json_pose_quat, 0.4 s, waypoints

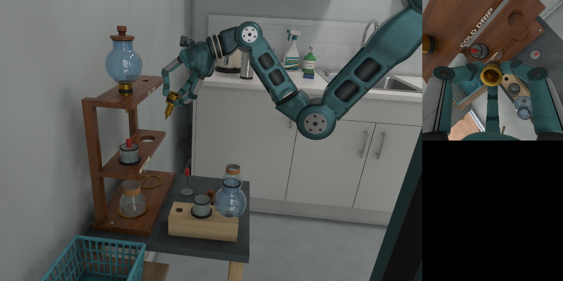R 601 -126 365, 53 -6 -85, -84 -19 -51, 28, tips 0 -23 152, 19 11 152, -19 11 152. Camera 493 678 588, 0 -92 -40, -100 -3 5
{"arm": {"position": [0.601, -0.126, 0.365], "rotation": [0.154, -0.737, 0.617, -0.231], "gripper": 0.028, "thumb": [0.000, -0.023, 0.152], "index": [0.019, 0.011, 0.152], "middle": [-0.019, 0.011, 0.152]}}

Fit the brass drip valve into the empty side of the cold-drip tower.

{"arm": {"position": [0.638, -0.183, 0.470], "rotation": [0.142, -0.742, 0.622, -0.207], "gripper": 0.013, "thumb": [0.000, -0.012, 0.147], "index": [0.004, 0.002, 0.144], "middle": [-0.004, 0.001, 0.143]}}
